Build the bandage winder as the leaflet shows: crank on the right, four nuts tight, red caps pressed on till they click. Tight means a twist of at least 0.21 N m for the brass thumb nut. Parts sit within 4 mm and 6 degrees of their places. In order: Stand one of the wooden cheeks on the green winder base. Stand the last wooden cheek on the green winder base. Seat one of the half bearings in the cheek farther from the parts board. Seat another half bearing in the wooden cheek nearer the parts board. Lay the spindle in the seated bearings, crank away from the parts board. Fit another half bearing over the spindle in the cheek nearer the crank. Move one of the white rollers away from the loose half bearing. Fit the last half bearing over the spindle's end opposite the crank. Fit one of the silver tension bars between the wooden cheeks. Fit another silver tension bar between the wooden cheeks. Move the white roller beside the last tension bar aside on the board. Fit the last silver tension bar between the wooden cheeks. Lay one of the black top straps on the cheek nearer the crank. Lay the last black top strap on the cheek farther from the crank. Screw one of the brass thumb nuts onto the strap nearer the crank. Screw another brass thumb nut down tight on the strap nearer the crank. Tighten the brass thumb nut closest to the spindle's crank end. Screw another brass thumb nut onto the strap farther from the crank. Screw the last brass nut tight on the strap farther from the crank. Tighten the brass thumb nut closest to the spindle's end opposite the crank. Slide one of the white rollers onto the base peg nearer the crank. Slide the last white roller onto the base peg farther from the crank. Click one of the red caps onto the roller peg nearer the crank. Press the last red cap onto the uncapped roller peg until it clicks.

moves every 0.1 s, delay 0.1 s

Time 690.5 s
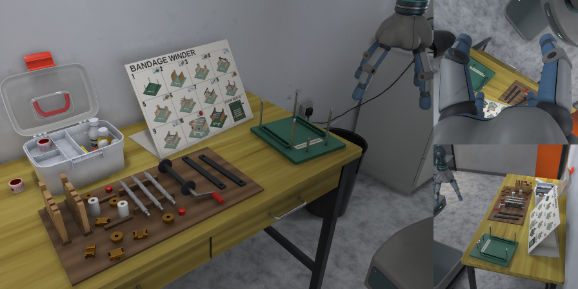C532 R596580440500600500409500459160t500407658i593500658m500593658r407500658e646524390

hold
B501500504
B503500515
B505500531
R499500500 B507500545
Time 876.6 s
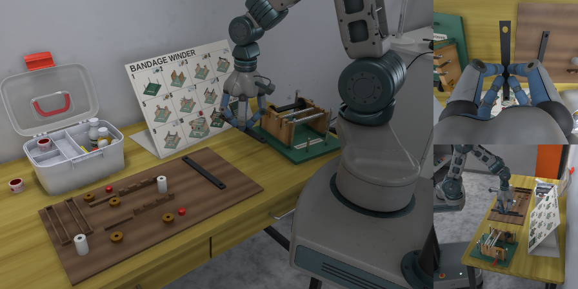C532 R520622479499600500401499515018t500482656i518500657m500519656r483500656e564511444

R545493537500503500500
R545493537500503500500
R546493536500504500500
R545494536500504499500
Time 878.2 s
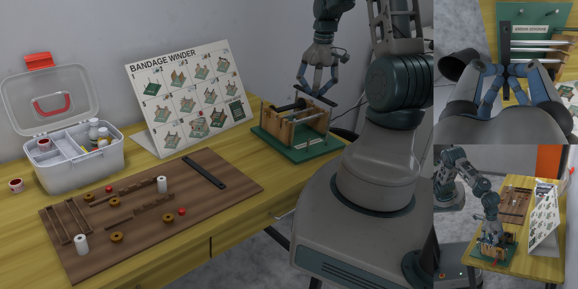C532 R581619526500600500404500527018t500482656i518500657m500519656r483500656e589519464

hold
hold
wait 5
R499502500499501500500
R499503499499502500500
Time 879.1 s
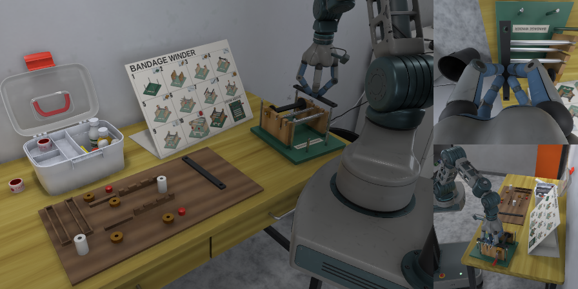C532 R581619526500600500404500527018t500482656i518500657m500519656r483500656e589519464

hold
R500501500
hold
hold
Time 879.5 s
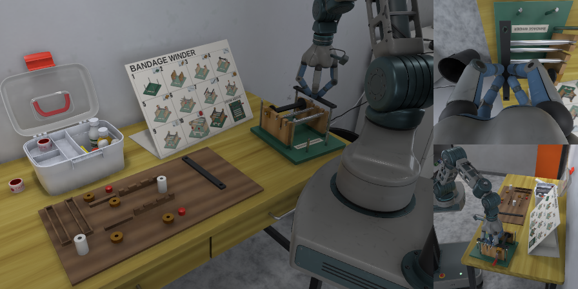C532 R580620526500600499404500529018t500482656i518500657m500519656r483500656e589519464

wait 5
R500501499
R500503499499500499500
R500503499
R500503500
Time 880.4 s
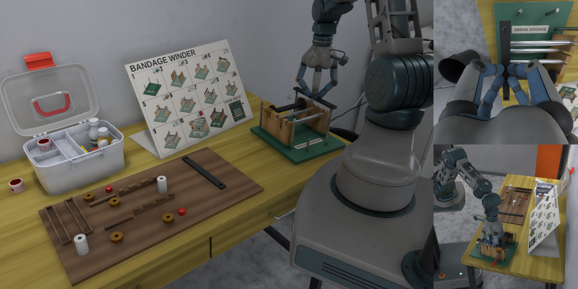C532 R580621526501600498404501529018t500482656i518500657m500519656r483500656e589520465

hold
hold
hold
R500505500e503503500
R500509500
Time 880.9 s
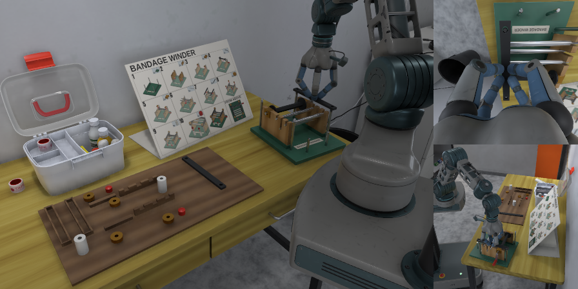C532 R581622526501600498404501529018t500482656i518500657m500519656r483500656e588520465

R500510500
R500508500
R500504500
hold
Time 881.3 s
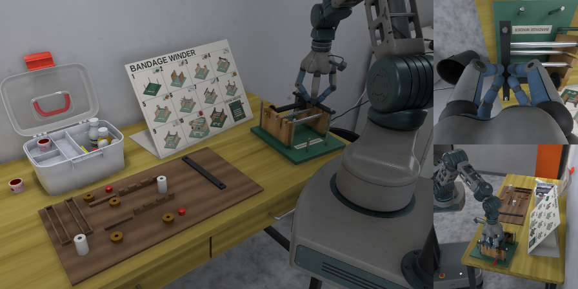C532 R580626526501600498404501529018t500482656i518500657m500519656r483500656e589522467

hold
Rm500487493
R500500500t500505497i489500494m500492496r509500495
Rt500496499i502500498m500502499r497500499
Rt500489501i510500500m500510501r489500501
Rt500488502i512500501m500511502r487500502
